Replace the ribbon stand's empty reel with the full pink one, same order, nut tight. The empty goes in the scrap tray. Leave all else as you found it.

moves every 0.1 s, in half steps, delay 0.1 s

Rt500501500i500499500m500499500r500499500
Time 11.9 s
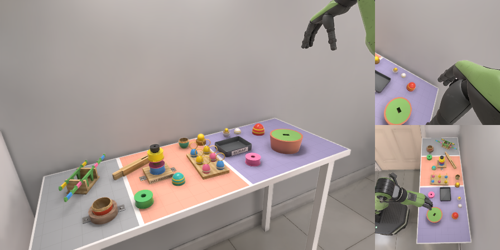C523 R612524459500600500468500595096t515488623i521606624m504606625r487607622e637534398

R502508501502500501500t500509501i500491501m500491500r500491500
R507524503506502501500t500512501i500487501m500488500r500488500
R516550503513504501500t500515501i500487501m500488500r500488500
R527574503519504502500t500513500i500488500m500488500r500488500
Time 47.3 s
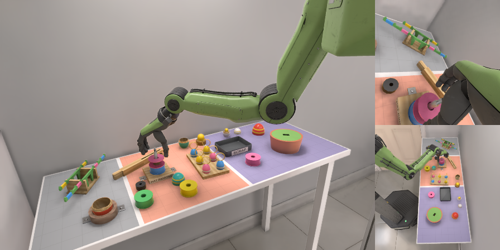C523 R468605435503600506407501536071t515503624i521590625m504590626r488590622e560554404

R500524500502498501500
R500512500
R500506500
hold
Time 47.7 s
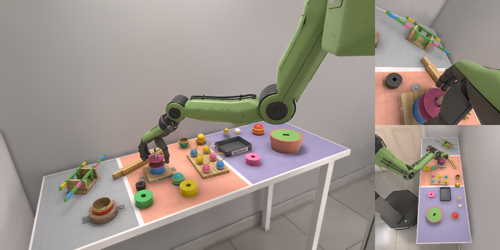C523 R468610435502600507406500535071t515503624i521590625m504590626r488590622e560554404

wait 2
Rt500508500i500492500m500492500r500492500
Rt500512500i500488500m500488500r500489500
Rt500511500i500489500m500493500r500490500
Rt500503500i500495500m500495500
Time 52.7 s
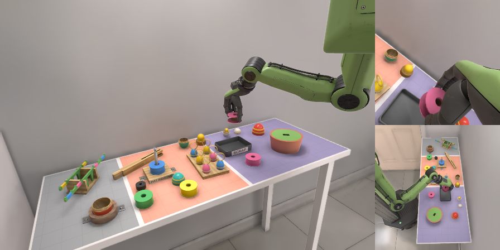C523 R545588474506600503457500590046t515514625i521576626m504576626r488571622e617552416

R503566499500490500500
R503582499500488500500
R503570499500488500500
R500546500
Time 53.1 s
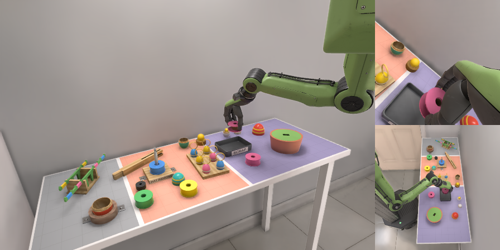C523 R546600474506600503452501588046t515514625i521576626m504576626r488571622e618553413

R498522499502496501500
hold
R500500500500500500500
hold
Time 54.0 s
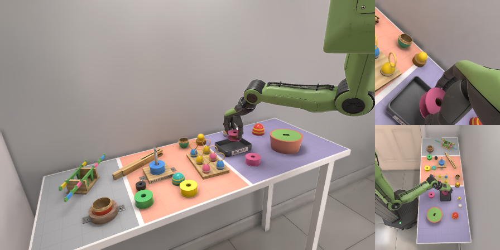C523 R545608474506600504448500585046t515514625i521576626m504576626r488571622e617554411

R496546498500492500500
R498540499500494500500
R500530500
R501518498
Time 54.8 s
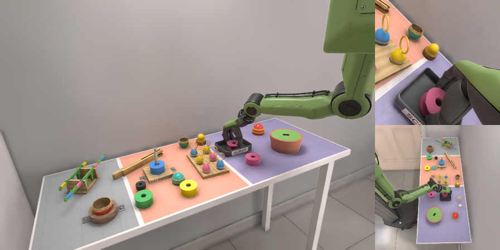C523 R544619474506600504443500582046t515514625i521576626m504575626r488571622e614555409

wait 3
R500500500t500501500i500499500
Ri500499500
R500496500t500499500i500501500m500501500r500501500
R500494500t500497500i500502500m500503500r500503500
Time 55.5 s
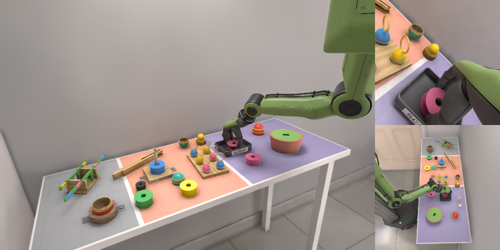C523 R544619474506600504443500582046t515514625i521576626m504575625r488571622e614555409

R498492499t500496500i500504500m500504500r500504500
R498492499500502500500t500495500i500505500m500505500r500505500
R500488500
R500484500
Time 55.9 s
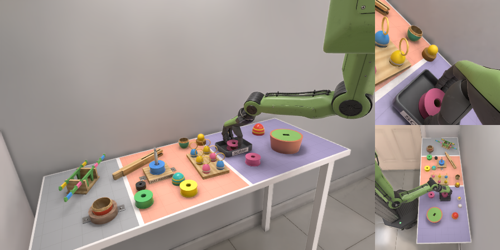C523 R544618474506600504443500582054t515511625i521580626m504580626r488575622e614555409

R500478500500502500500
R500466500500504500500t500502500m500501500r500506500
R502436495502502496500
R507412485504498495500
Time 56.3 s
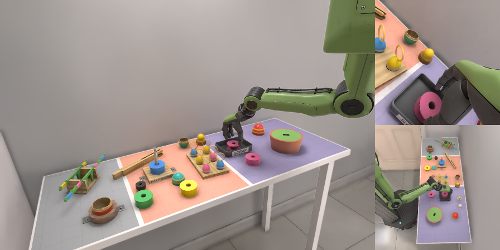C523 R545612474506600504445500583057t515509625i521582626m504582626r488580622e616555409

R511422470507486490500
R518452460508474486500
R519476458511468485500
R518490460512466488500
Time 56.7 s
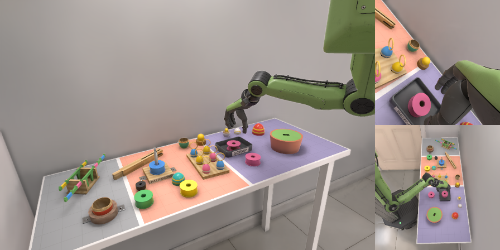C523 R548598468513599511435500576056t515510625i521582626m504582626r488583622e621554409

R518498460512464488500
R519500458512464488500
R519502458513466491500
R518504460514466493500
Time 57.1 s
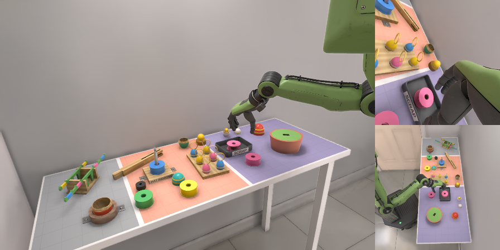C523 R552597460517596524418500557056t515510625i521582626m504582626r488583622e628553403

R518506460514466493500
R521510459515466491500
R521516459516466494500
R521526459515466496500
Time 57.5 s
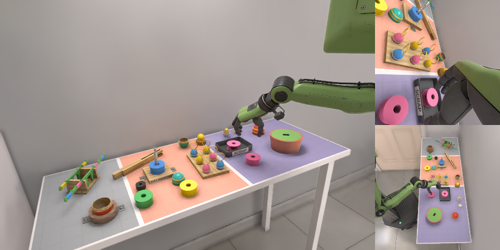C523 R556598452514592537406500535056t515510625i521582626m504582626r488583622e636551396

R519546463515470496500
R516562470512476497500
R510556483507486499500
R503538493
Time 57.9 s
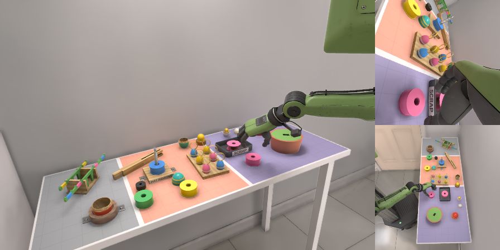C523 R559606447508587548401500517056t515510625i521582626m504582626r488583622e642549387

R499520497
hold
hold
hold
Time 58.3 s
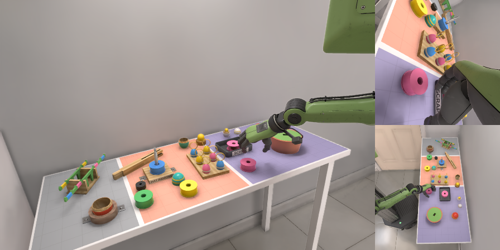C523 R559612446507587549401500515056t515510625i521582626m504582626r488583622e641549385

hold
R494500493500498500500t500494500i500507500m500507500r500507500
R486500483
R475498469500494500500
R466500458500494500500
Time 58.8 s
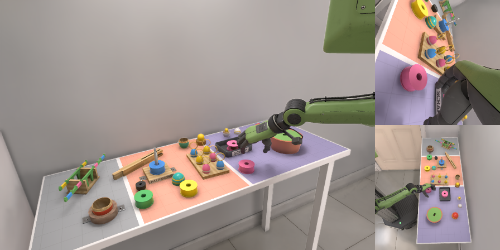C523 R558612444507587549401500514066t515506625i521588626m503588626r488588622e640550383

R463504455500492500500
R467510457500492500500
R478524470
R490536484
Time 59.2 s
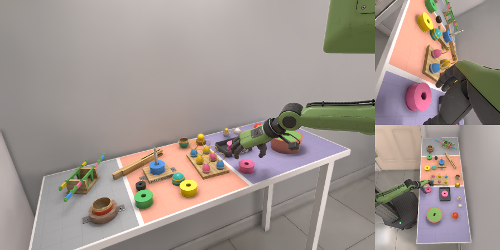C523 R551612436504587549400500509069t515505625i521589626m503589625r488589622e633552374

R496538494
R498532499
R498524499500500500500
R499514497
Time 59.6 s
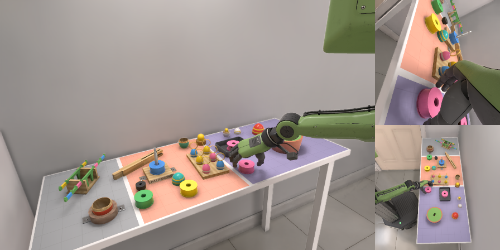C523 R550619434504587549400500508069t515505625i521589626m503589625r488589622e629553372

R501506498
R500502500
hold
hold
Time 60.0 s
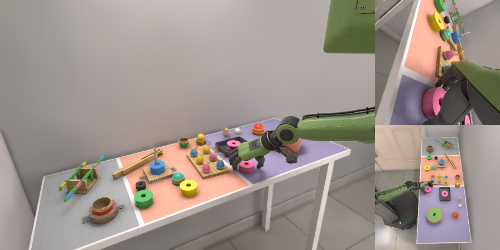C523 R550622434504587549400500508069t515505625i521589626m503589625r488589622e629554372

Rt500502500i500497500m501496500r500497500
Rt500510500i500489500m501488500r500489500
Ri500489500m500488500r500489500
Rt500509500i500491500m500495500r500494500
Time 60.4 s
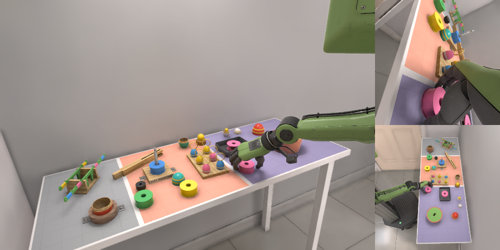C523 R549622434504587549400500508056t515510625i521582626m504581626r488582622e629554372

Rt500502500m500496500r500496500
Ri500498499m500498499r500493500
Rt500506499i500496499m500497499
Rt501513498i500494499m500497499
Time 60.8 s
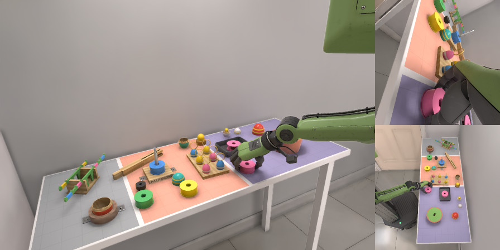C523 R549622434504587549400500508049t515513625i521577626m504577626r488576622e629554372

R500498500t501514498i500493499
R500490500t501515498i500490499m500494499r500497499
R500476500t500514498
R500446500
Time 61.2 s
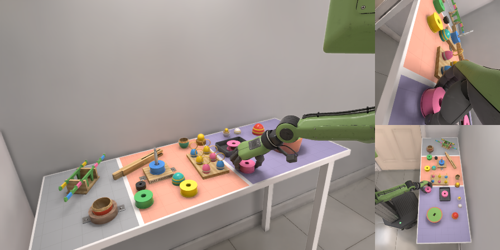C523 R549620434504587549400500508046t516515624i521576625m504576625r487572622e629554372

R500420500
R500400500
R494394504
R476402520500502500500
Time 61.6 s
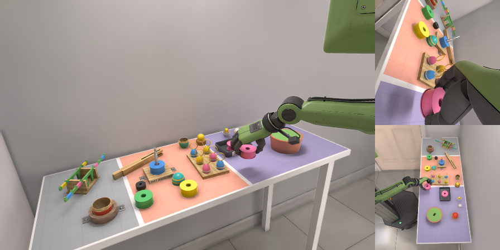C523 R549606434504587549400500508046t515514624i521576625m504576625r487571621e632552371

R453420540500504500500
R432452559500504500500
R419478569500504500500
R413494572500504500500
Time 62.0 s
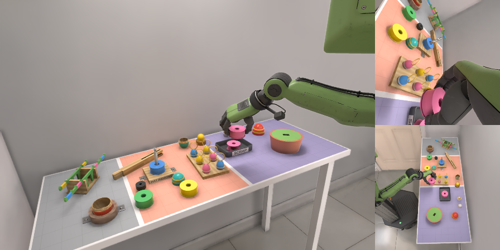C523 R539589443505587549401500510046t515514624i521576625m504576625r487571621e624556379

R413498572500504500500
R413498571
R416498570500502500500
R420498565500502500500
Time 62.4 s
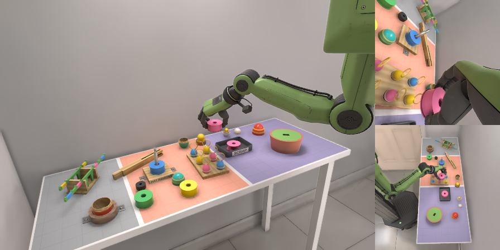C523 R523589456506587549401500513046t515514624i521576625m504576625r487571621e604559393

R430498558
R448498542
R469498525
R486500511
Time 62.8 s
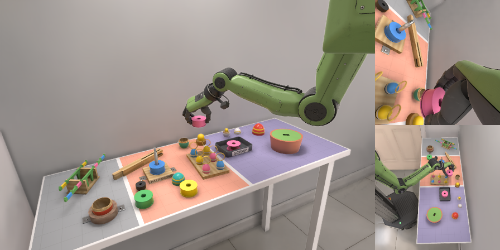C523 R508589469507587549401501514046t515514624i521576625m504576625r487571621e589557403

hold
hold
hold
B500500501
B500500509
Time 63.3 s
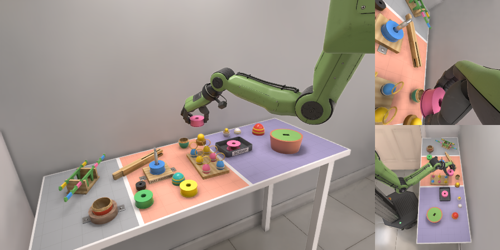C523 R507589470507587549401500514046t515514624i521576625m504576625r487571621e587556404

B500500525
R498498499 B500500544
R496500498 B500500558
R496500498 B500500566
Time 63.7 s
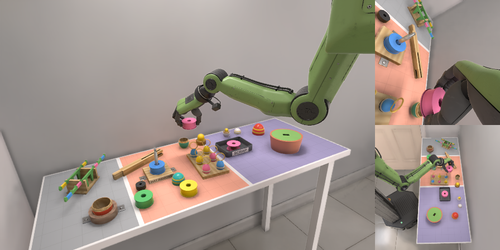C523 R496589462503587549400500505046t515514624i521576625m504576625r487571621e583556404

R498500499 B500500569
B500500566
B500500557
B500500543
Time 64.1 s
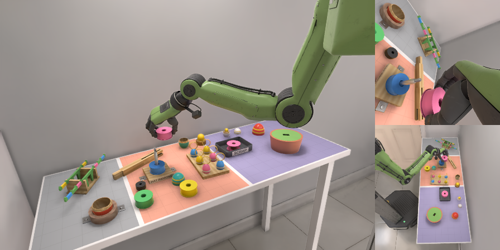C523 R477589444494587549401500488046t515514624i521576625m504576625r487571621e570556401

B500500526
R502498501
R504498502
hold
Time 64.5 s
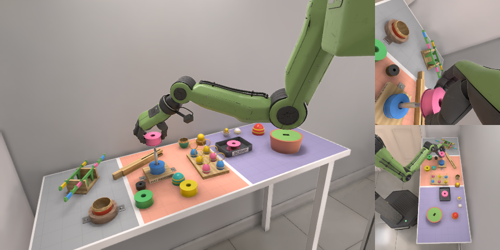C523 R468589434490587548402500479046t515514624i521576625m504576625r487571621e565556400

hold
hold
R498510499
R500522500
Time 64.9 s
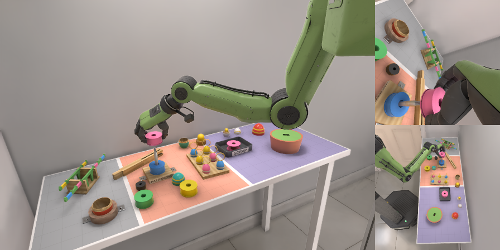C523 R469589435490587549402500480046t515514624i521576625m504576625r487571621e566556400

R500530500t499515498
R500534500
R500532500
R500530500
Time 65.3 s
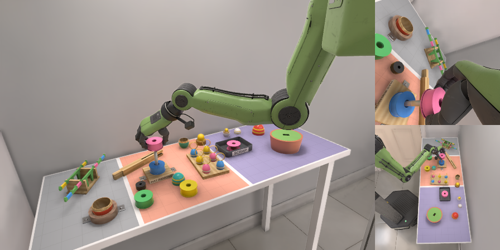C523 R469595435490587548402500480046t515514624i521576625m504576625r487571621e566557399

R500530500
R501534498500498500500
R501542498
R501550498
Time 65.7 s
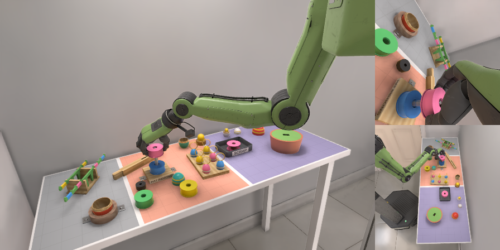C523 R469602435490587548402500479046t514514624i521576625m504576625r487571621e566557399

R500546500
R500536500
R500522500
R500510500
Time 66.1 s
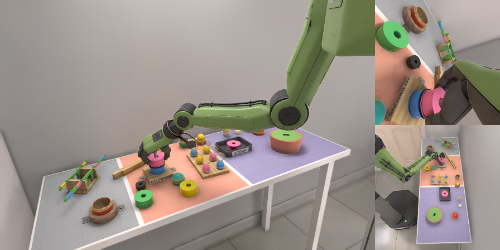C523 R469610435490587548402500479046t514514624i521576625m504576625r487571621e566557399

hold
hold
R500500500t501511499i499493499m500496500r500499500
Rt500504500i500498500m500499500
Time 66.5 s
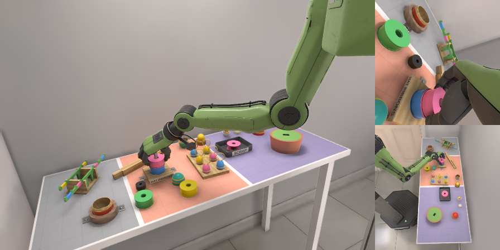C523 R469611435490587548402500479046t514514624i521576625m504576625r487571621e566557399

Rt500499500i500501500m500501500r500501500
Rt500498500i500502500m500502500r500502500
Rt500497500i500503500m500503500r500504500
Rt500496500i500504500m500504500r500505500
Rt500493500i500510500m500510500r500515500
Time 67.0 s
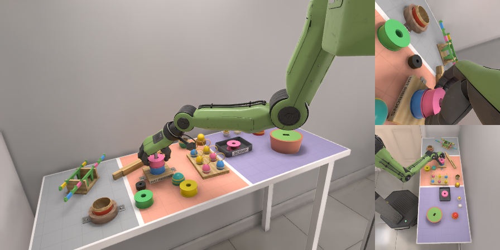C523 R469611435490587548402500479051t515511625i521578625m504578626r487574622e566557399

Rt500495500i500508500
hold
hold
R500498500
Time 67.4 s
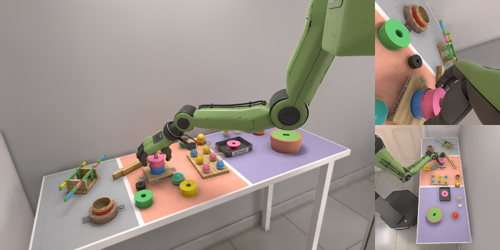C523 R469611435490587548402500479066t515506625i521587626m504587626r487588622e566557399

R500488500
R500472500
R503448499
R503428499
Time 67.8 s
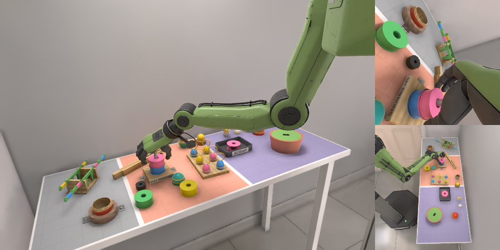C523 R468609435489587548402500479067t514505625i521587626m504588626r487588622e566557399

R507416494
R516416485
R538442464496498498500
R560474444496496498500
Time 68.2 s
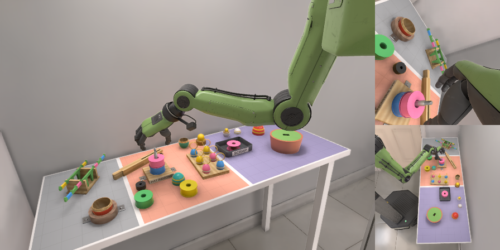C523 R470594434490587548402500479067t514505625i521587626m504588626r487588622e568557398

R574498433496492498500
R576506429496492500500
R573512430495492498500
R570522433495492498500
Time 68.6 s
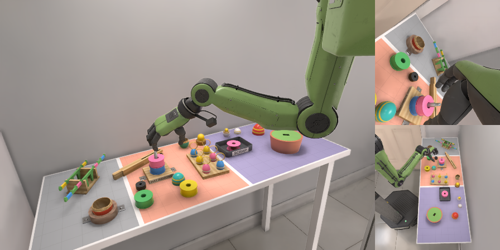C523 R484590420488588545403500474067t514505625i521587626m504588626r487588622e581560389

R558546445496494498500
R543572458
R524582476
R509578491
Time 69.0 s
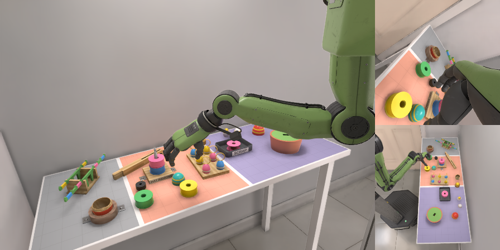C523 R496598408487590542405500470067t514505625i521587626m504588626r487588622e594559377

R501558498
R498536499
R499516497
hold
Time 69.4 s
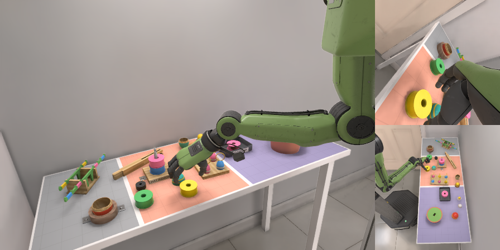C523 R497611407487590542405500470067t514505625i521587626m504588626r487588622e595558377

R500500500
hold
Rt501499500i500502500m500502500r500502500
R500506500
R498516499t500499500
R498528499
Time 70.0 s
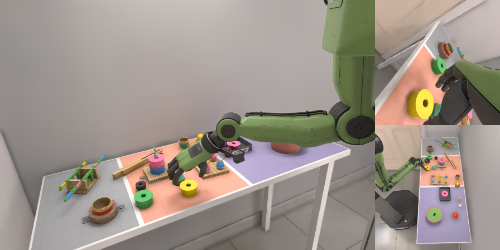C523 R497612407487590542405500470069t515505625i521588626m504589626r487590622e595558377

R498536499498502499500
R499536502
R500530500
R501520498
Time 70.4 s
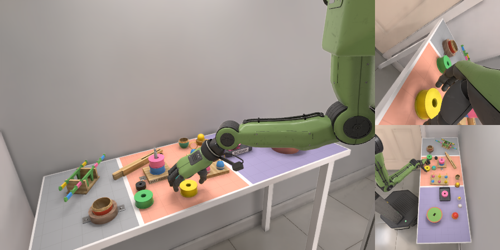C523 R497619407487590542404500471070t515504625i521589626m504590626r487590622e594559378

R499512497
hold
hold
hold
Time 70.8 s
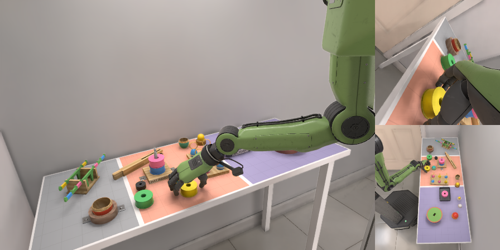C523 R497622407487590542404500471070t515504625i521589626m504590626r487590622e593559378

Rt500507500i500492500m500492500r500492500
Rt500511500i500489500m500488500r500488500
Rt500511500i500489500m500488500r500488500
Rt500508500i500495500m500495500r500495500
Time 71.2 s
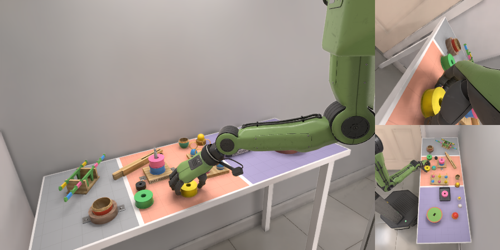C523 R497622407487590542404500471057t515510625i521582626m504583626r487583622e593559378

Rt500498500i500496500m500497500r500497500
Rt500503499m500498499r500495500
Rt501509499i500495499m500497499
Rt501515498i500494499m500497499
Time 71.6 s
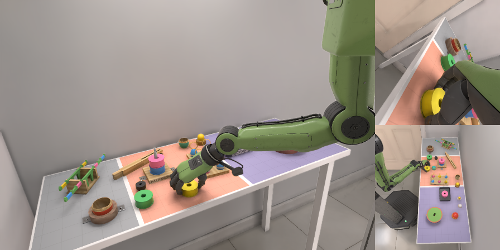C523 R497622407487590542404500471048t515513624i521577626m504577625r487574622e593559378

R500496500
R500486500t501515498i499491499m500494499r500497500
R500464500i499490499
R500440500
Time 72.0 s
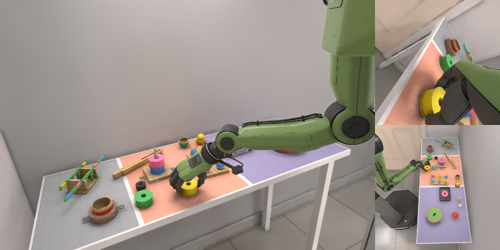C523 R497620407487590542404500471046t515515624i521577625m504577625r487572622e593559378

R500416500500498500500t500515498r500498499
R499402502
R491400509
R476406524500502500500
